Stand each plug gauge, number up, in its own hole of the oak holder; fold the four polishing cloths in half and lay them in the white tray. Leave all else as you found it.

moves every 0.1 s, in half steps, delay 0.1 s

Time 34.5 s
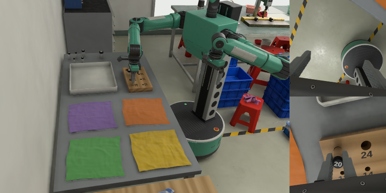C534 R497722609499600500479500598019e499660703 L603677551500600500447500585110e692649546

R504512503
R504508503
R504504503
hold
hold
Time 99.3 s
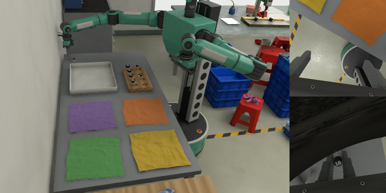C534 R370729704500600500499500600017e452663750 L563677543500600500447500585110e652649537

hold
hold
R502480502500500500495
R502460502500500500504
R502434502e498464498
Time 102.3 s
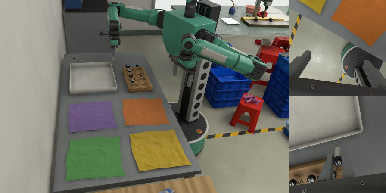C534 R463706666499600500485499599015e453650760 L563677543500600500447500585110e652649537

R587498467498496500500
R587498469500496500500
R585500469500496498500
R583500466500496498500
R585498467500496500500e498490423
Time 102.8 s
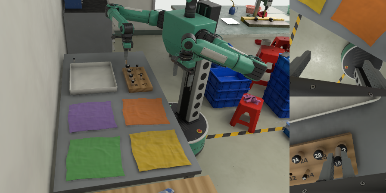C534 R485706657500600500482500598015e451650745 L563677543500600500447500585110e652649537

R585500469498496500500e502488424
R578512472498496500500e503498428
R568526475e505514430
R549540482
R530548490
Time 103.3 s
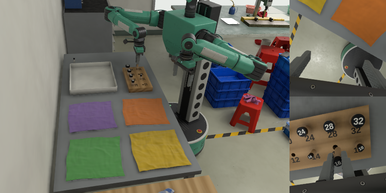C534 R505710648499600500479500598015e451649725 L563677543500600500447500585110e652649537

R512542498
R506528501
R502512502
R500502502500498500500
hold
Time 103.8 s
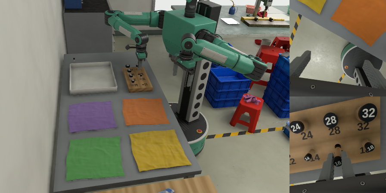C534 R508718647500600500479500598015e452655721 L563677543500600500447500585110e652649537

hold
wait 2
R499498504
R499498506
hold
hold
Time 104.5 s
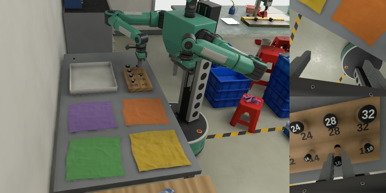C534 R507718648500600500478500598015e452655721 L563677543500600500447500585110e652649537

hold
R502502500
R502504500
R502504500
R500502502
R500502502
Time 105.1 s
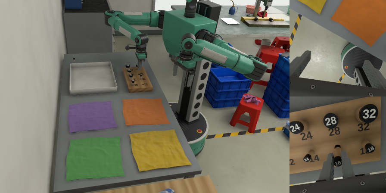C534 R508719647500600500478500598015e452655721 L563677543500600500447500585110e652649537

R499502504
R502504502
R502504502
hold
hold
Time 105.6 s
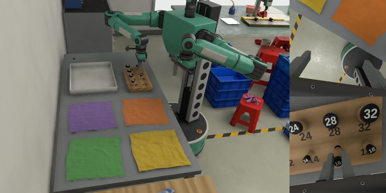C534 R508720647500600500478500598015e452656721 L563677543500600500447500585110e652649537

hold
R499504504
R500510502
R502514502
R504516502
R504512502
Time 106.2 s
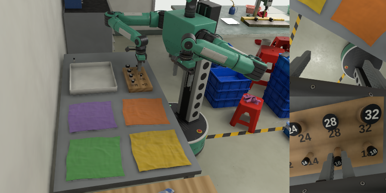C534 R507722647499600500478500598015e452657721 L563677543500600500447500585110e652649537

R504510502
R504506502
R503504504
hold
hold
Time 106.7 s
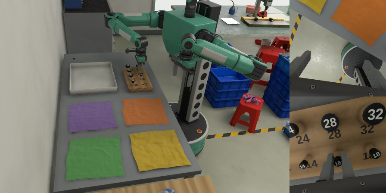C534 R507725647499600500478500598015e452659720 L563677543500600500447500585110e652649537

hold
R504500502500500498519
hold
hold
hold
hold
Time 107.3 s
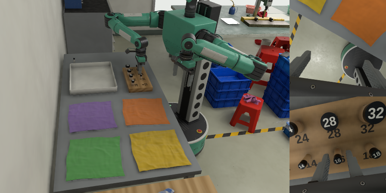C534 R508725647500600500478500598034e452659721 L563677543500600500447500585110e652649537

hold
R500490502
R500478502
R491458505
R476438511
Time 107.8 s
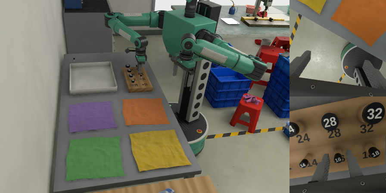C534 R507723647500600500478500598034e452658721 L563677543500600500447500585110e652649537

R453442518
R428464525500502498500
R412488529500504498500
R407496530500506500500e498498574
R405498530500506500500e501498569
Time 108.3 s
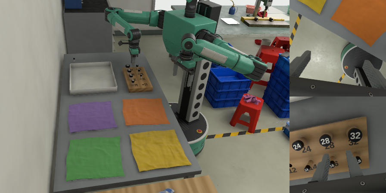C534 R493713652501600500480500598034e451653734 L563677543500600500447500585110e652649537

R408498528500506500500e504498561 Le498504498
R407500530500506502500
R407500530500504502500
R405498530500504500500
R405500530500506500500
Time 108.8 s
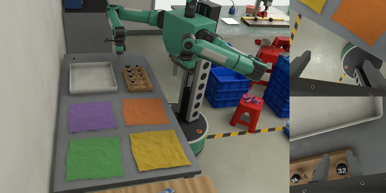C534 R468713659501600500485500599034e452653751 L563677543500600500447500585110e652649537

R405500530500506500500
R405498530500506502500
R407498530500506502500
R407498530500506502500
R408500528500506500500e501494504
